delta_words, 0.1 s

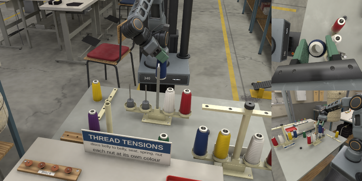R 111 476 1040, 69 72 8, 12 0 -99, 42. Camera 1566, -1 53 85, 100 2 0

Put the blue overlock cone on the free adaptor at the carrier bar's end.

R left 66 up 15 near 11 cw 9 close 4
